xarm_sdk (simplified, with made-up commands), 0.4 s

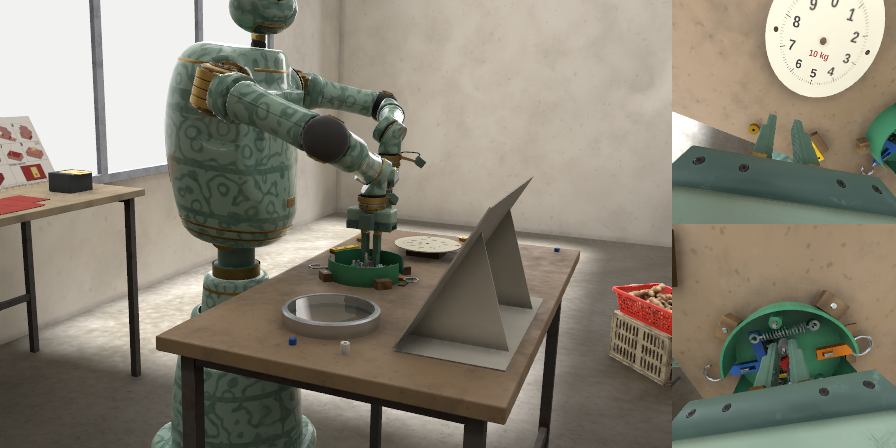R 380 -88 37, 0 0 -100, 99 -16 0, 14. L 367 174 106, 0 1 -100, 6 -100 -1, 22. Base. Camera 707 -1672 458, -25 95 -21, 97 26 2
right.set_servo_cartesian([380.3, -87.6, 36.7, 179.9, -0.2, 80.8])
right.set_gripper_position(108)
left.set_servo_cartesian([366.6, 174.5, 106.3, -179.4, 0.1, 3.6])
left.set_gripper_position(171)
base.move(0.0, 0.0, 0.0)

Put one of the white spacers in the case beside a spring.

right.set_servo_cartesian([379.8, -87.2, 29.6, 180.0, 0.3, 80.8])
right.set_gripper_position(62)
left.set_servo_cartesian([366.5, 174.4, 106.3, -179.4, 0.1, 3.6])
base.move(0.0, -0.1, 0.0)
